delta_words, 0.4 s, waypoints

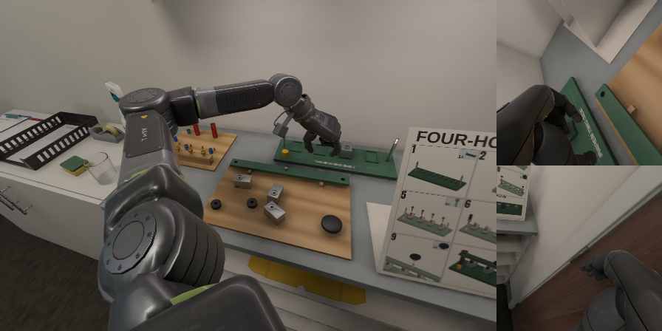R 449 181 -259, 0 100 0, 88 0 47, 96, tips 15 -12 123, 21 106 124, 4 106 125, -13 107 122, -28 104 102. L 183 402 502, 12 96 26, -92 1 38, 27, tips 15 -17 124, 15 -76 125, 6 -43 74, -10 -40 66, -21 -39 59. Base. Head 62 39. Camera 493, -5 66 75, 100 7 0

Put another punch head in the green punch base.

R left 1 near 1 L left 132 down 4 near 92 tipnear 1 cw 6 tipleft 1 open 1t500500500i500500500m500500500r500499499l500500500 B500500500 E499500
